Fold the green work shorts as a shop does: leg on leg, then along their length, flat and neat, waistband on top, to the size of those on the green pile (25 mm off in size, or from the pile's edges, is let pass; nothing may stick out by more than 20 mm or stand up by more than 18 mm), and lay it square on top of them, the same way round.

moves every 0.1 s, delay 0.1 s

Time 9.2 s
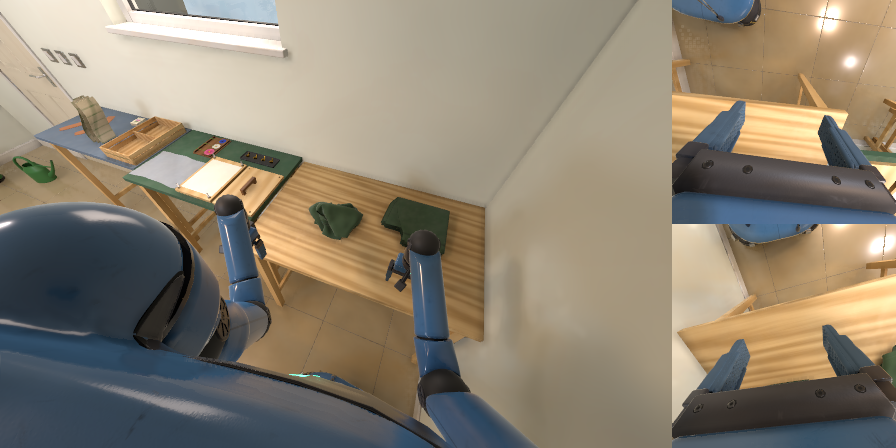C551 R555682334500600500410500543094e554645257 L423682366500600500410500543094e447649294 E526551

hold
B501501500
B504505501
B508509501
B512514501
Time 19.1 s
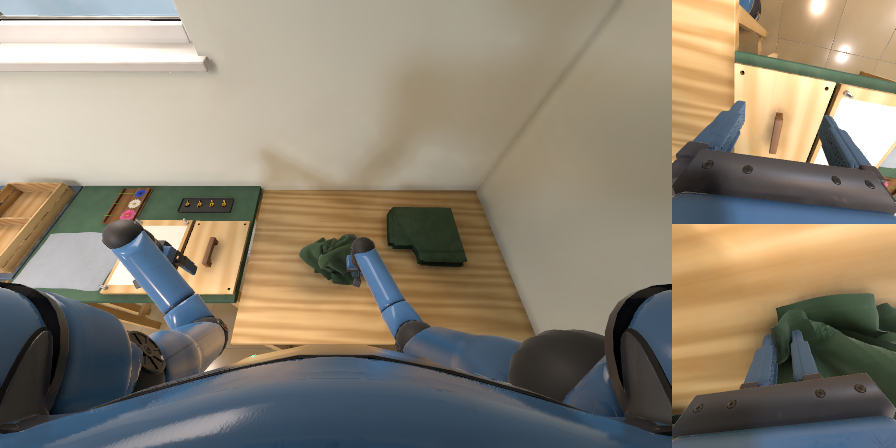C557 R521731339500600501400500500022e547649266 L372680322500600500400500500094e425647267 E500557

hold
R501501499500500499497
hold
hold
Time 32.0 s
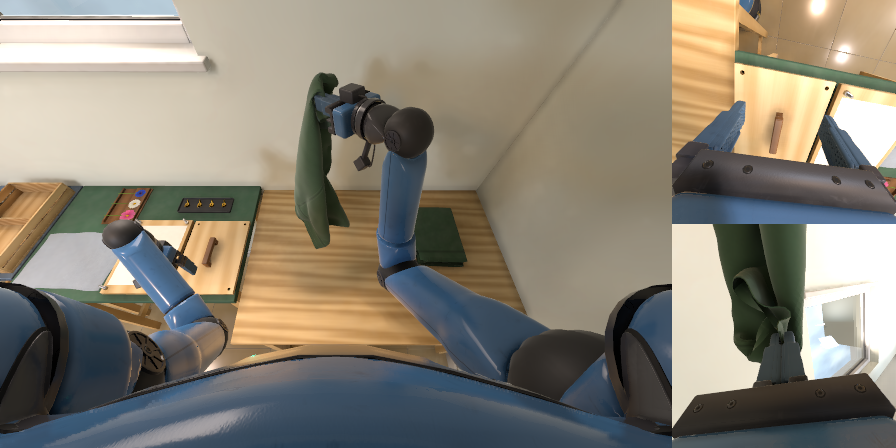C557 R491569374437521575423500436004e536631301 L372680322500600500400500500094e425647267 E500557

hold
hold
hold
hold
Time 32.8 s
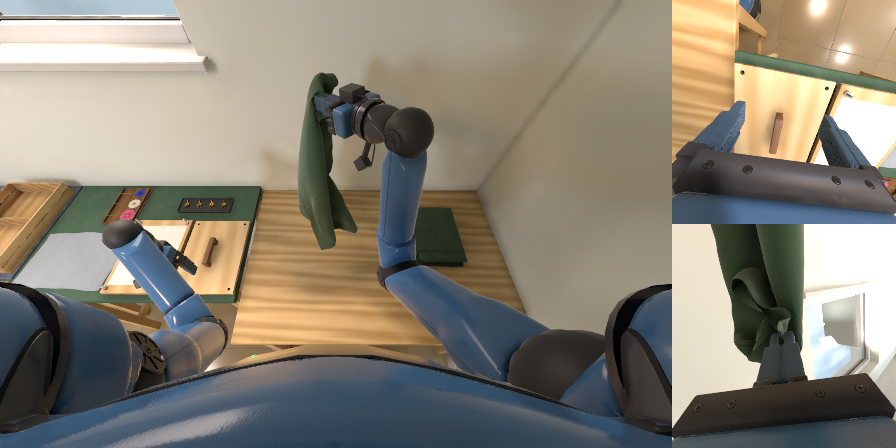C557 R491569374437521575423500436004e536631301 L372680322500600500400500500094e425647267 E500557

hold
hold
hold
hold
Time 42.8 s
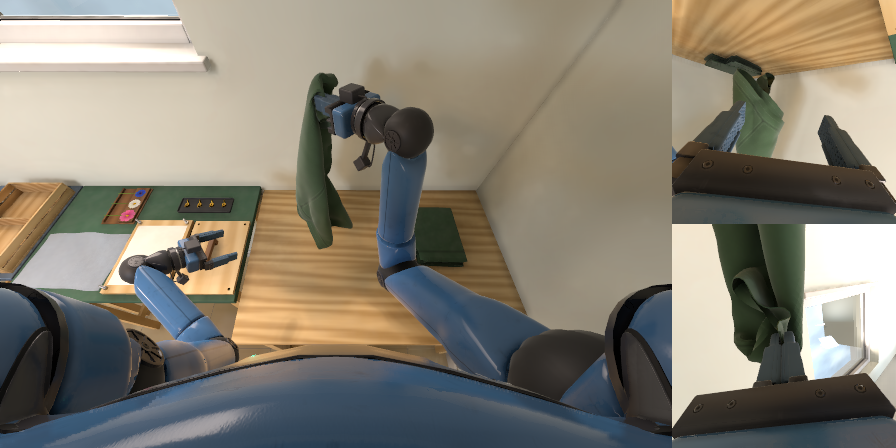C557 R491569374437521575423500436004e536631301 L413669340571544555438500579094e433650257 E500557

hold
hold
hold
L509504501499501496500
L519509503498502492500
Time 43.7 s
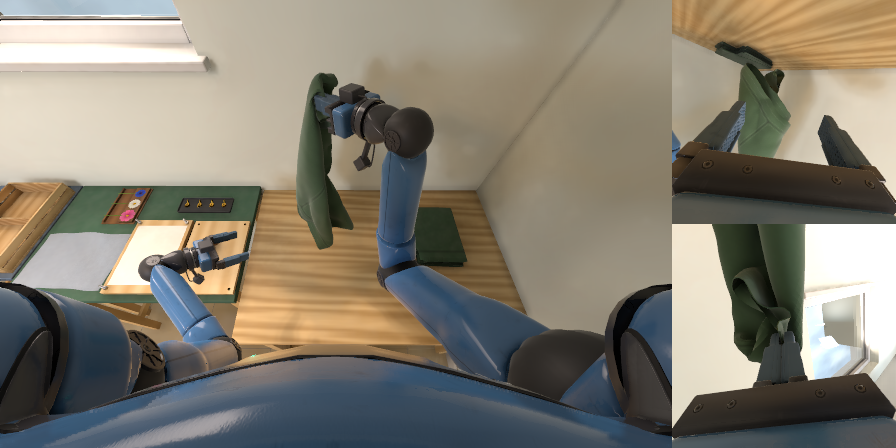C557 R491569374437521575423500436004e536631301 L425674343580534549444515582094e434650257 E500557

L532515505496504486500
L533515506496505486500
L534515506495505486500
L534515506495504486500
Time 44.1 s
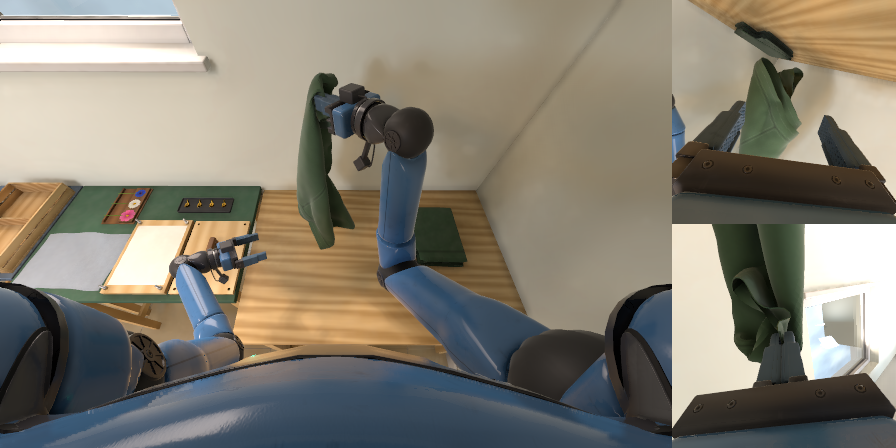C557 R491569374437521575423500436004e536631301 L440681346589518541455531584094e434650261 E500557

L532515506496504486500
L530514506496504486500
L529514505496504487500
L527513505496504489500
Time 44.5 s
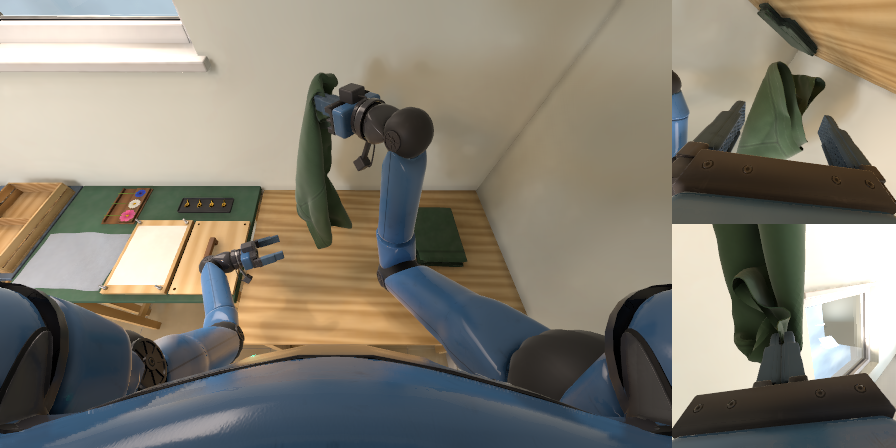C557 R491569374437521575423500436004e536631301 L454688348594500535469546584094e433648269 E500557

L523511505496503490500
L520509503497503491500
L512505501
hold
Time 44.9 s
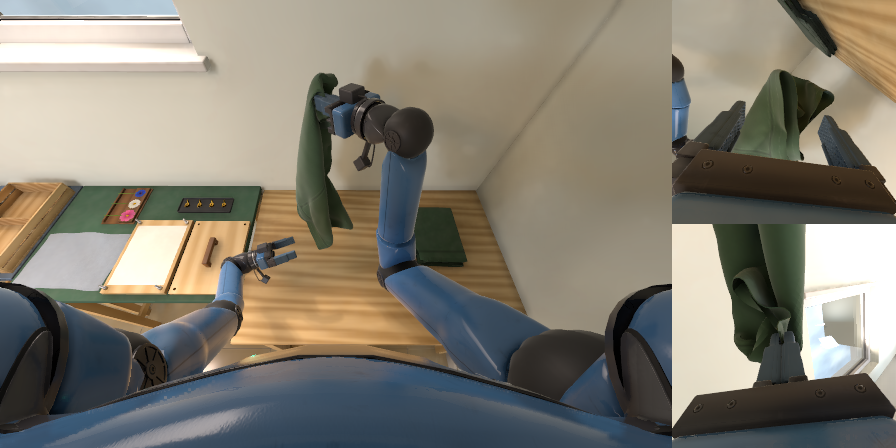C557 R491569374437521575423500436004e536631301 L463692350595488530480553583094e431644278 E500557

L500500499500500500500
hold
hold
hold
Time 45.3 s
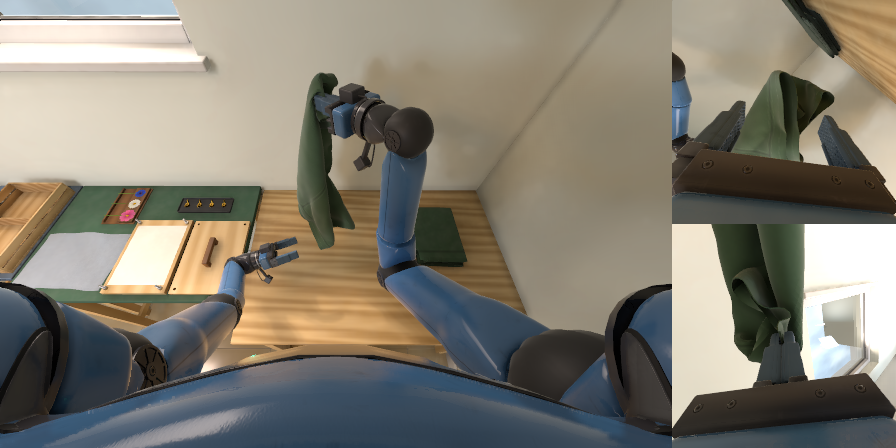C557 R491569374437521575423500436004e536631301 L464692350595488530481553583094e431644280 E500557

hold
hold
hold
hold
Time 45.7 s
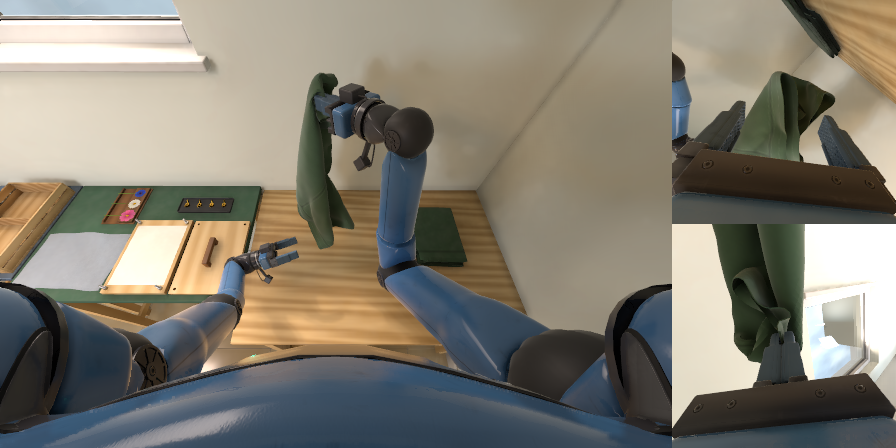C557 R491569374437521575423500436004e536631301 L464693350595488530481553582094e431644280 E500557

hold
hold
hold
hold
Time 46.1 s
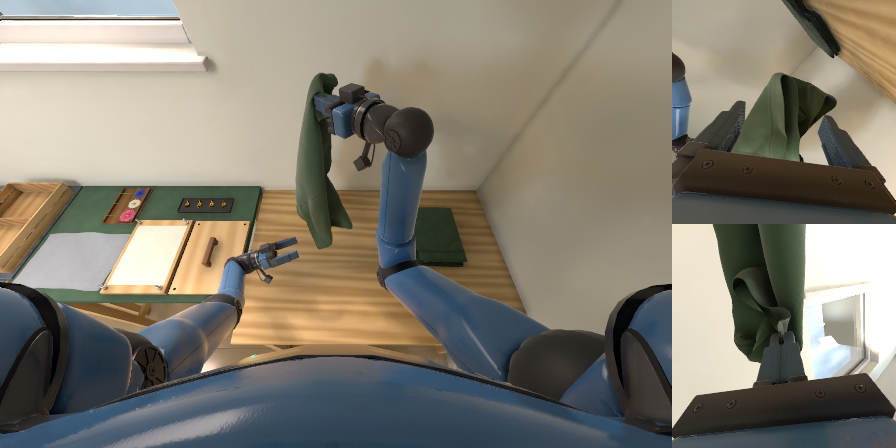C557 R491569374437521575423500436004e536631301 L464693350595488530481553582094e431644280 E500557

hold
hold
hold
hold
hold
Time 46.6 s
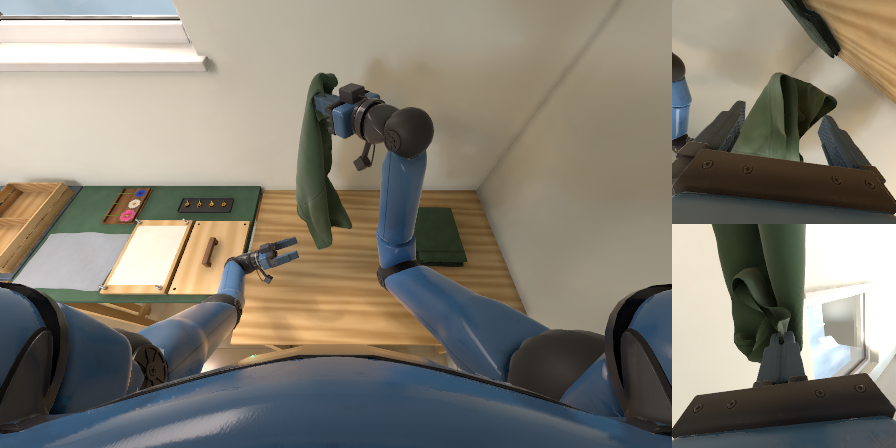C557 R491569374437521575423500436004e536631301 L464693350595488530481553582094e431644280 E500557

hold
hold
hold
hold
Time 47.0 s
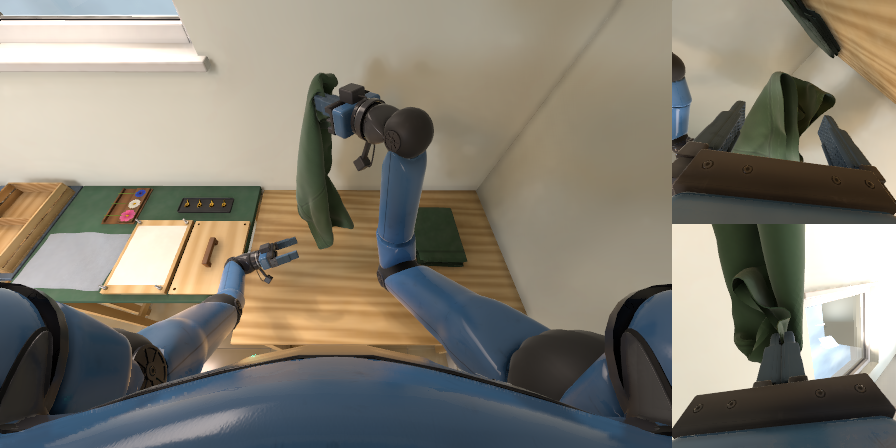C557 R491569374437521575423500436004e536631301 L464693350595488530481553582094e431644280 E500557

hold
hold
hold
L516499506
L531498511
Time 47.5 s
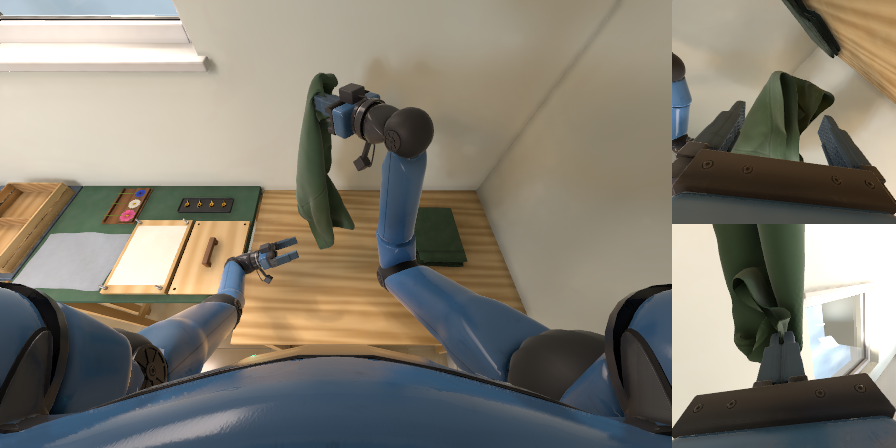C557 R491569374437521575423500436004e537631301 L466692352595488530481553582094e432644280 E500557

L536497512
L534498512
L531498511
L528498510
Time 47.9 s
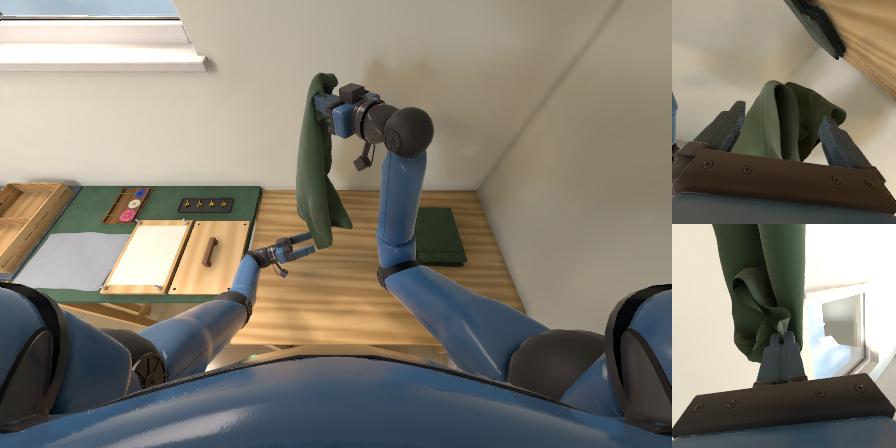C557 R490569374437521575423500436004e536631301 L480692356595488530481553582094e436644282 E500557

L524498509
L520498507
L514499505
L508500503
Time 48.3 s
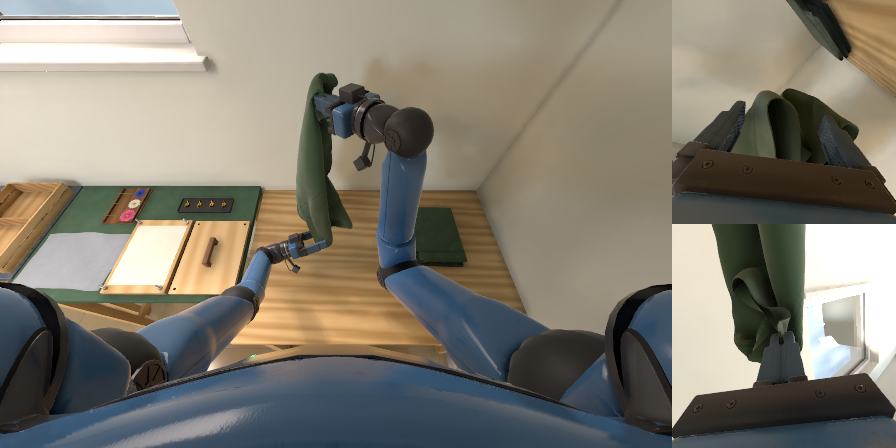C557 R491569374437521575423500436004e536631301 L490691360595488530481553583094e441643285 E500557

L504499501
hold
hold
L499500499500500500481
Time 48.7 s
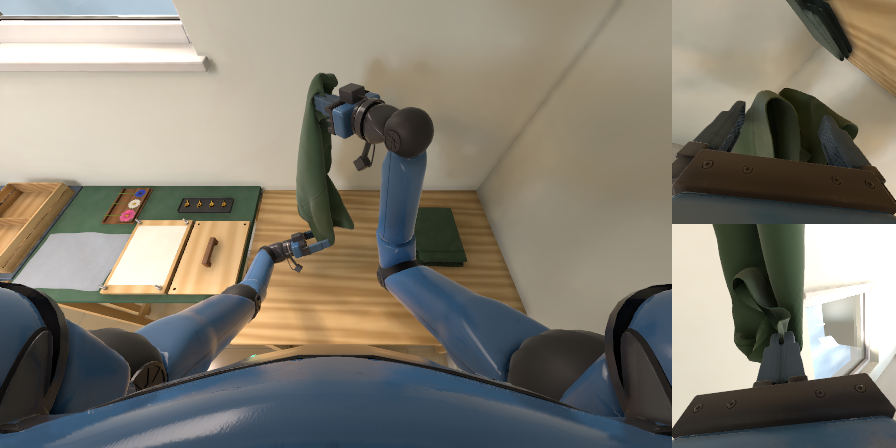C557 R491569374437521575423500436004e536631301 L491691361595488530481553582094e442643286 E500557

hold
hold
hold
L500499500500500500481
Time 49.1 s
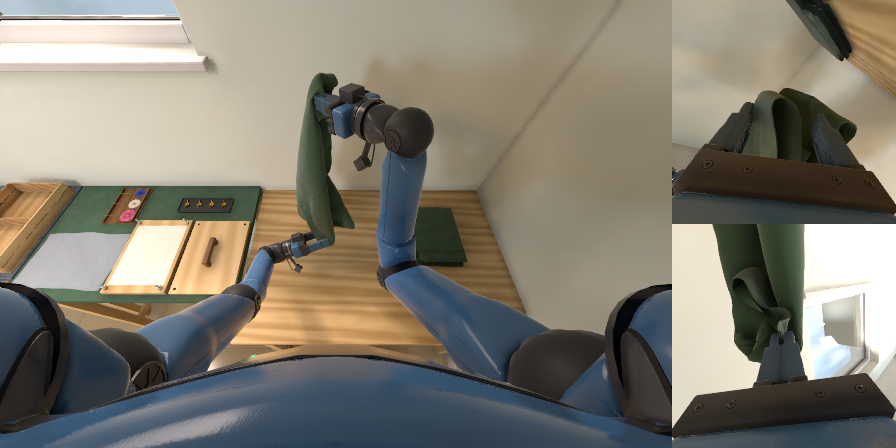C557 R491569374437521575423500436004e536631301 L491691360595488530481553582075e441643286 E500557

hold
L500500499
hold
hold
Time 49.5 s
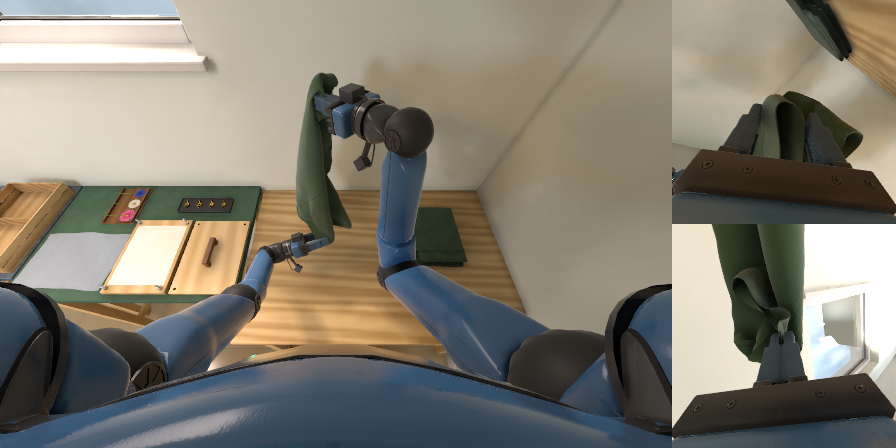C557 R491569374437521575423500436004e536631301 L491691360595488530481553582056e441643286 E500557

L500499500500500500490
L501499500500500500490
L501500499500500500490
L500500499500500500490
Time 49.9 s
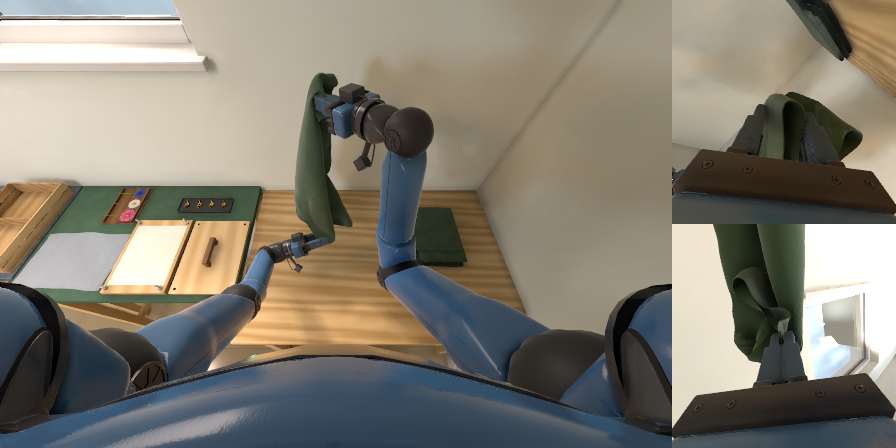C557 R491569374437521575423500436004e536631301 L491691361595488530481553582036e442643286 E500557

hold
hold
L500499500500500500490
L500499500500500500490
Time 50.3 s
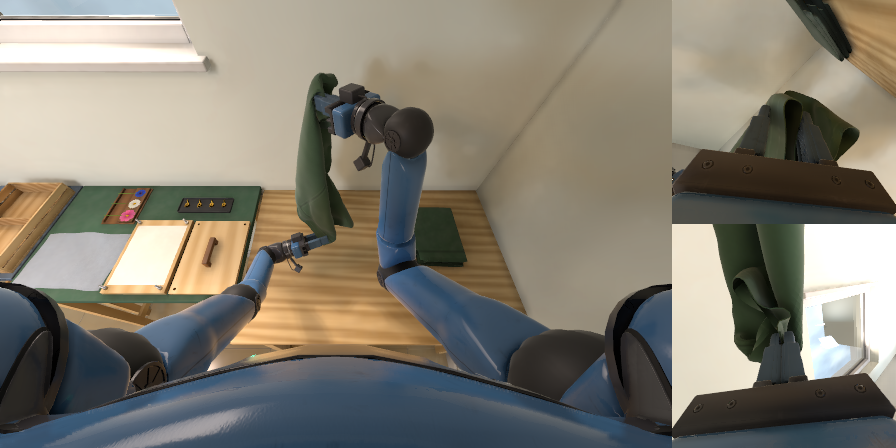C557 R491569374437521575423500436004e536631301 L491691361595488530481553582036e442643286 E500557

L500500499500500500490
L500500499500500500490
hold
hold
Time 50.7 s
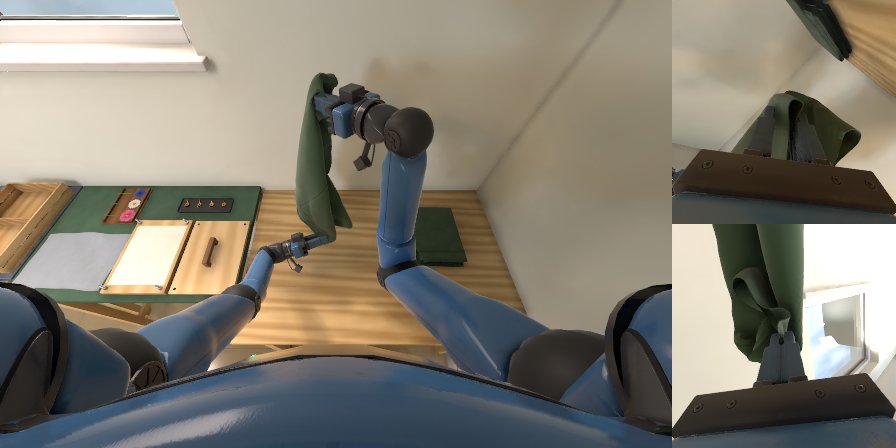C557 R491569374437521575423500436004e536631301 L491691360595488530481553582026e442643286 E500557

L500499500500500500492
hold
hold
hold
